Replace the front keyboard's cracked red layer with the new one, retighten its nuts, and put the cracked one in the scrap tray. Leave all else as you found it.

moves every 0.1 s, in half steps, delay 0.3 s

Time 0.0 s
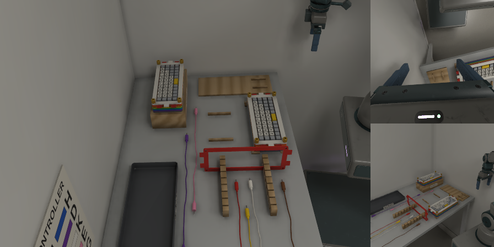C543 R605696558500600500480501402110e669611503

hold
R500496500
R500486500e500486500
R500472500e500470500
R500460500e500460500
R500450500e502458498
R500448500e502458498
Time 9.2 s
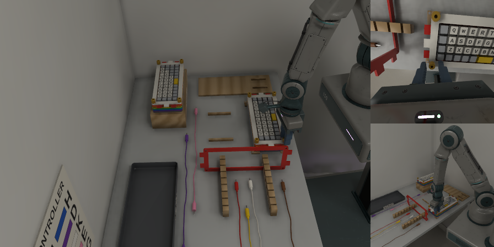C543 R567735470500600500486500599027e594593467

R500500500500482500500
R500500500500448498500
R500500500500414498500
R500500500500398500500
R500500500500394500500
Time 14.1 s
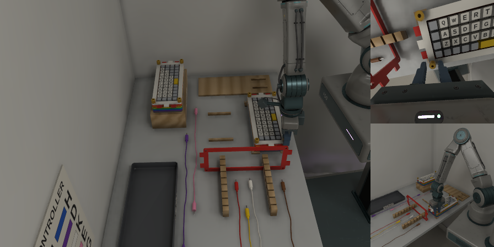C543 R567735470500600500535500594026e576601513

R500500500500606500500
R500498500502606500500
R498500500502606500500
R498500500502606500500
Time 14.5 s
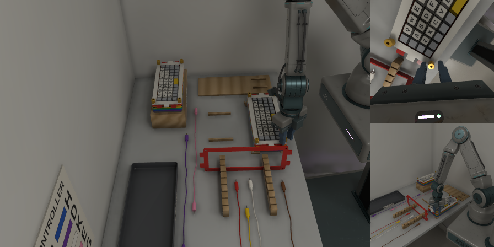C543 R567735470500600500591500542026e579597506

R500500500500606500500e513490466
R500498500500606502500
R500498502502606500500
R500500500502604500500
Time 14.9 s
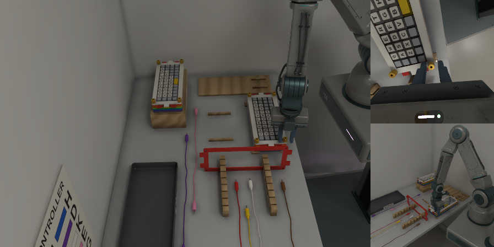C543 R567735469500600500594500465026e582595498

R500500500500604500500
R500500500500606502500e510496475
R498500500500606502500
R500500500500606500500
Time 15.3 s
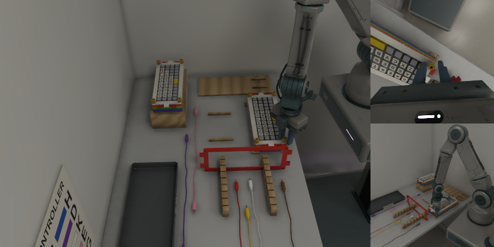C543 R567735470500600500542500409026e585593490

R500498500500606500500
R500498502500604500500
R500500502500604500500
R498500500500604500500
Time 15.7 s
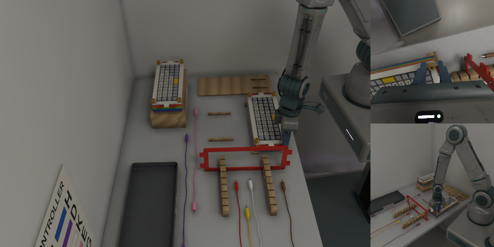C543 R567735469500600500474500404026e587592486

R498500500500606500500
R500500500500606502500
R500500500500604502500
R500500500500604500500
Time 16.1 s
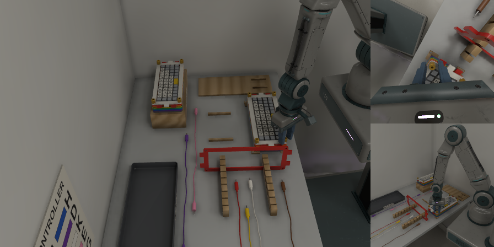C543 R567735469500600500409500459026e589592480

R500500502500606500500
R500500502500606500500
R500500500500604500500e507500479
R500500500500604502500
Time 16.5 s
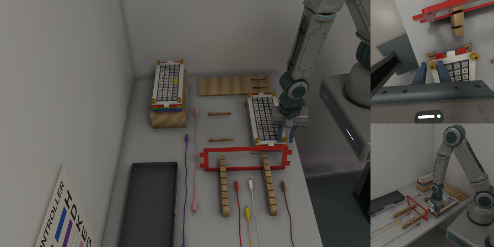C543 R567735470500600500407500536026e591592475

R500500502500606502500
R502498500500598500500
R500498500500560500500
R498500500500522500500
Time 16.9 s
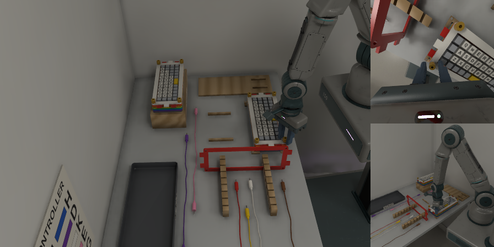C543 R567735470500600500460500591026e593592470

hold
hold
R502500500502492500474
R502500500502480500500
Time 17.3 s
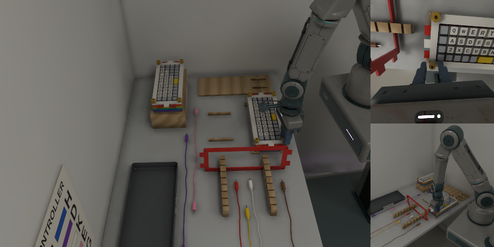C543 R567735470500600499486501599026e594593467

R500500500500448500500
R500500500500414498500
R500500500500398498500
R500500500500394500500
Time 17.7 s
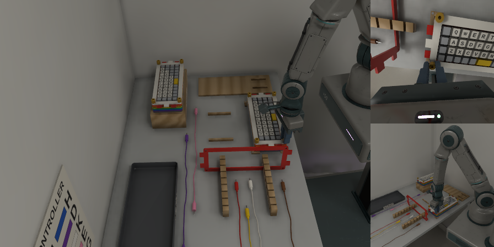C543 R567735469500600500468500595014e594592468

R500500500500394500500
R500500500500394498500
R500500500500394498500
R500500500500396498500
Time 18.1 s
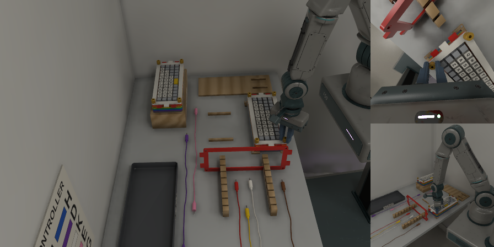C543 R567735470500600500411500545014e592592473

R500500500500396498500
R500500500500394498500
R500500500500394498500e489500533
R500500500500396498500
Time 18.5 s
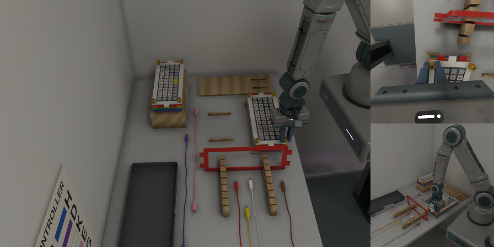C543 R567735470500600500402500478014e590592477

R500500500500396498500
R500500500500394498500
R500500500500394498500
R500500500500396498500
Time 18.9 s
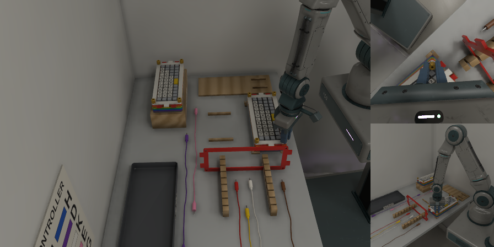C543 R567735470500600500455500411014e588592484

R500500500498396498500
R500500500498394498500
R500500500500394500500
R500500498500394500500
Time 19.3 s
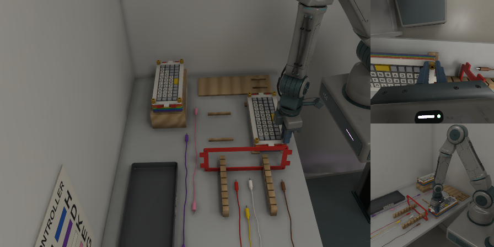C543 R567735470500600500531500405014e586593490

R500500498498396500500
R500500498498394500500
R500500498498394498500
R500500498498394498500
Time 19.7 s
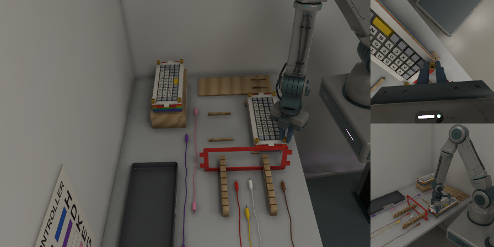C543 R567735470500600500589500455014e583594496

R502500498498394500500
R502500498498396500500e483516544
R502500498498396498500
R502500498498394498500
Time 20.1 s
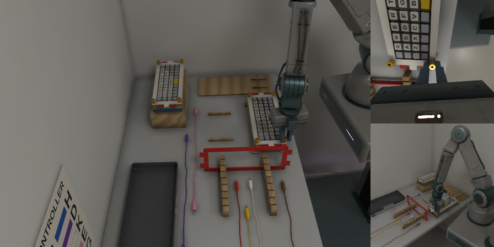C543 R567735470500600500595500532014e580596504

R502500498498394498500
R502500498498394500500
R502500500498394498500
R502500500498394498500
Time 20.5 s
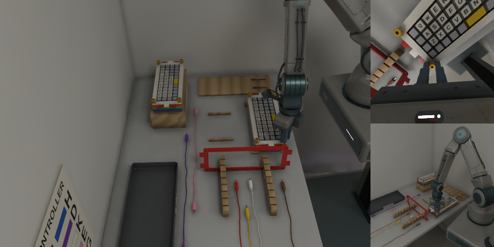C543 R566735470500600500553500585014e578599511

R502500500498394500500
R502500500498402500500e489522533
R502500500500438500500
R502500500500476498500
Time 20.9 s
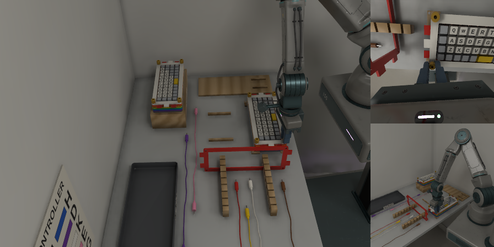C543 R566734470500600500468500595014e575604520

hold
hold
R502500500500508500512
R502500500500520500500
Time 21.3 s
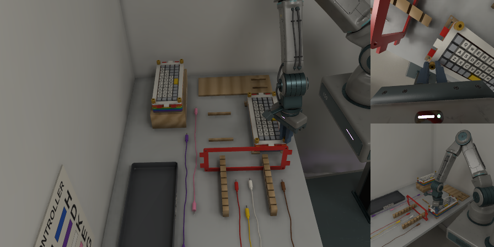C543 R566734470500600500443500582014e574606523

R502500500500552500500
R500500500500586500500
R500500500500602500500
R500500500500606500500e510484473
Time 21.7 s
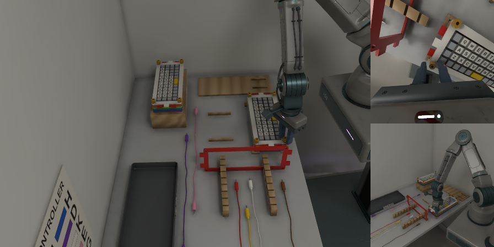C543 R567734470500600500453500588026e574605522

R500500500502606500500
R500498500502606500500
R500498498502606500500
R500500500500606500500
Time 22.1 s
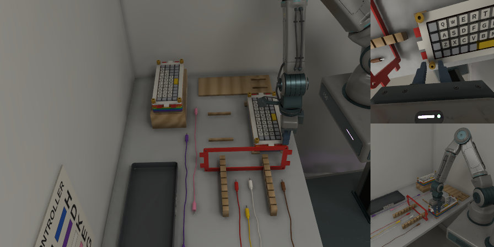C543 R567735470500600500535500594026e577601515

R500500500500606500500e511486467
R500500500502606500500
R500500500502606500500
R500500500502606502500
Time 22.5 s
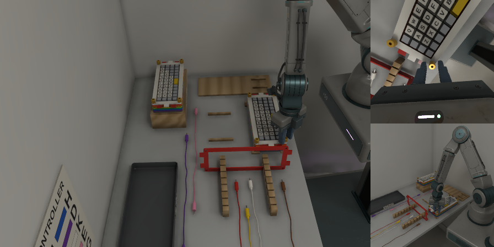C543 R567735470500600500586500551026e579598508

R500500500500606502500
R500500500500606500500e512492472
R500500500500606500500
R500498500500606500500
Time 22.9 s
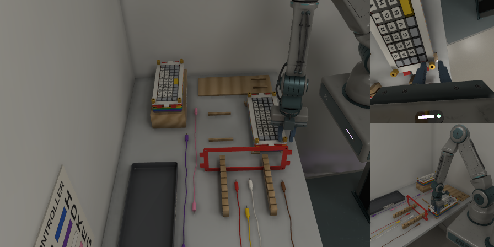C543 R567735470500600500594500465026e583594497

R500498500500606500500
R500500502500606500500
R498500500500604500500
R500500500502604500500
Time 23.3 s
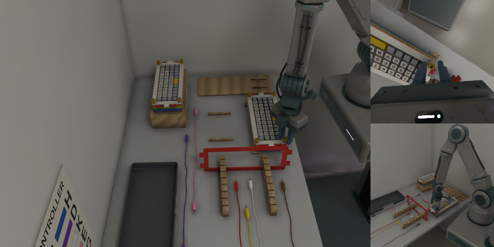C543 R567735470500600500541500409026e585592491

R500500500502606500500
R500500500500606502500
R500500500500604502500
R500500500500604500500
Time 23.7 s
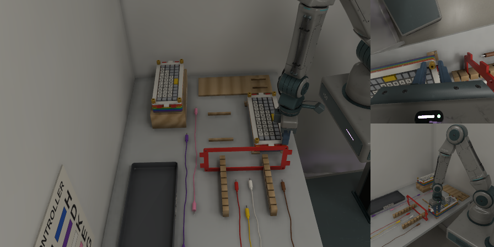C543 R567735470500600500474500403026e587592486

R500500500500604500500e504500486
R500500500500606500500
R500500502500606502500
R500500500500606502500
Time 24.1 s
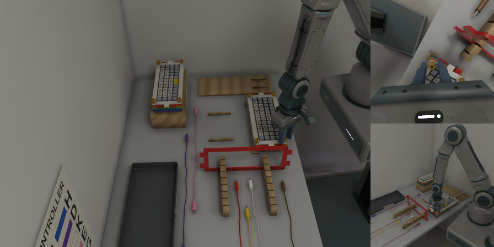C543 R567735470500600500409500459026e590592480

R502500500500604500500
R500500500500604500500
R500500500500604502500
R500500500500606502500
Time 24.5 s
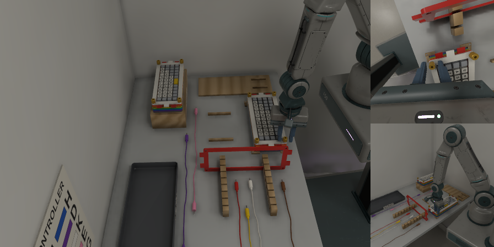C543 R567735470500600500407500536026e591592475

R500500502500606500500
R500500500500598500500
R500500500500560500500
R502500500500522500500
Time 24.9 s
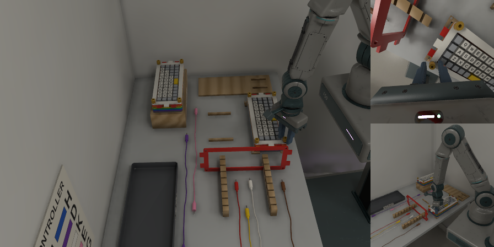C543 R567735470500600500460500591026e594592469

hold
R500500500
R500500500500498500474
R500500500500492500500
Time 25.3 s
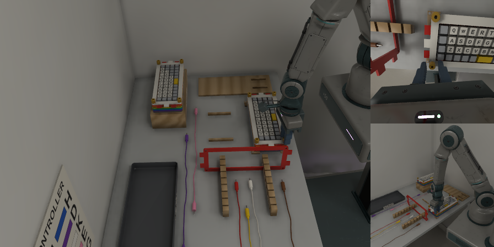C543 R567735470500600500486500599026e595593467

R500500500500482500500
R500500500500448500500
R500500500500414500500
R500500500500396500500
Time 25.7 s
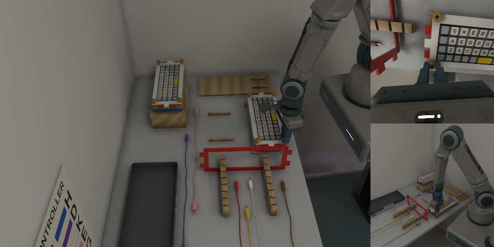C543 R567735470500600500480500598013e594593467

R500500500500394500500
R500500500500394498500
R500500500500396498500
R498500500500396500500
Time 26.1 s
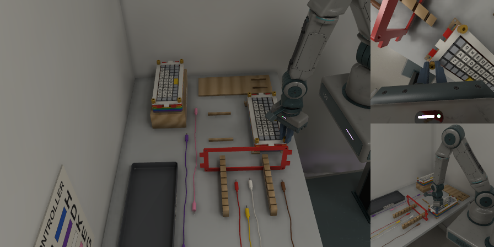C543 R567735470500600500421500562013e592592472

R498500500500394500500
R498500500500394500500
R498500500500396500500e490500529
R498500500500396500500
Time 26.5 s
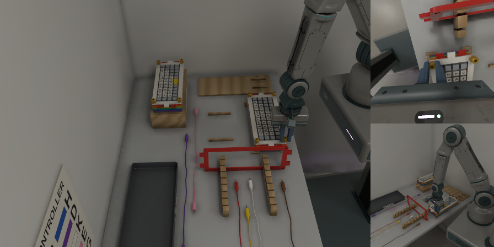C543 R567735470500600500401500488013e591592477

R498500500500394498500
R498500500500394498500
R498500500500396500500
R498500500500396500500
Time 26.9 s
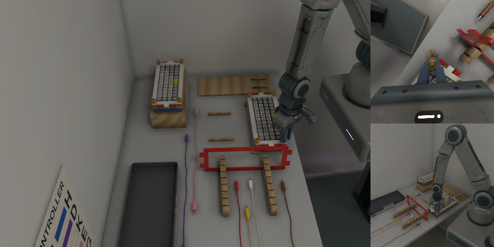C543 R567735470500600500439500421013e589592482

R498500500500394500500
R498500500500394498500
R498500500500396498500
R500500500500396500500
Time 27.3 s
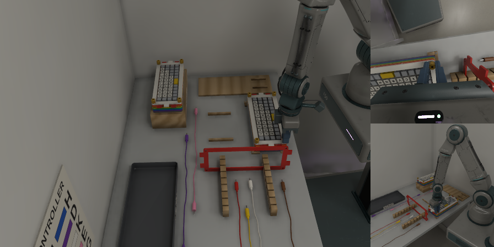C543 R567735470500600500513500401013e587592487

R500500498498394500500
R500500498498394500500e483510546
R500500498498394500500
R500500500498396498500
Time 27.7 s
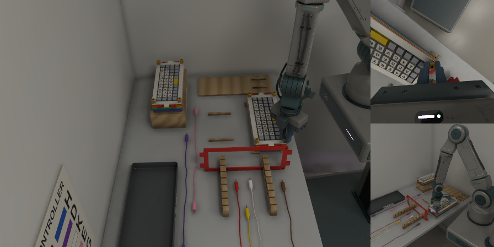C543 R567735470500600500579500439013e584593494

R500500500500396498500
R500500500498394500500
R500500500498394500500
R500500498498394498500
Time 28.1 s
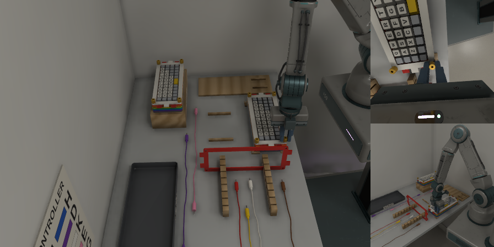C543 R567734470500600500599500512013e581596503

R500500498500394498500
R500500498498394500500
R500500500498394500500
R500500500498394498500e486522540
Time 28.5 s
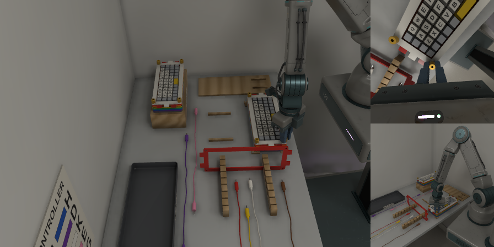C543 R566734470500600500561500579013e578599511

R500500500498394498500
R500500500498394500500
R500500500498402500500
R500500498498438500500e493516521
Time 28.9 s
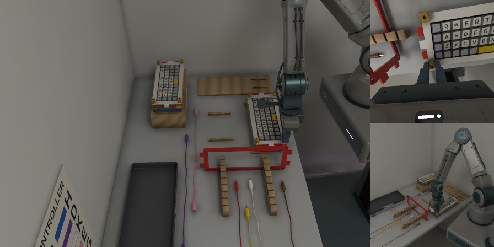C543 R566734470500600500488500599013e575603519

R500500500500476500500
hold
hold
R500500500500508500513
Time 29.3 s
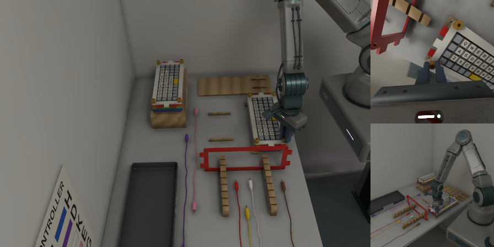C543 R566734470500600500444500583013e574605522

R500500500500518500500
R500500500500552500500
R500500498500586500500
R500500500500604500500e510482471
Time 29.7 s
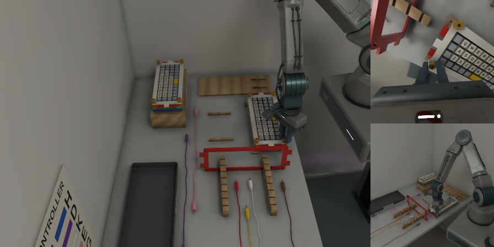C543 R566734470500600500448500586026e574605522

R500500500502606500500
R502500500502606500500
R500498500502606500500e513482468
R500498500500606500500
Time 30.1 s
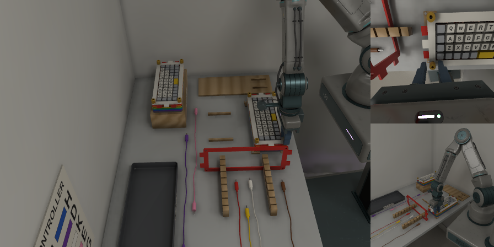C543 R566734470500600500516500599026e576602516

R500500500500606502500
R500500500502606502500e512484461
R500500498502606500500
R500500502500606500500
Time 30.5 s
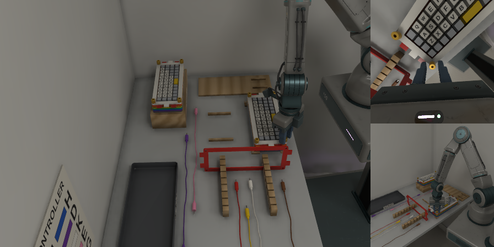C543 R566734470500600499581500559026e579597508

R500500500500606500500
R500500498500606500500
R500500500500606500500
R500500502502606500500
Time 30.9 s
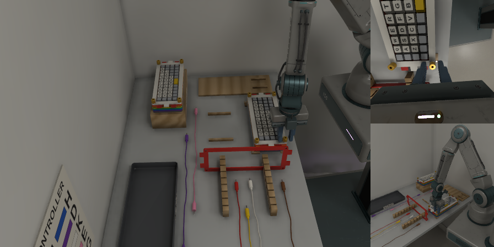C543 R567734470500600500599500484026e582595501

R500498500502606500500
R500500498500606500500
R500500500500604500500
R500500502500604500500
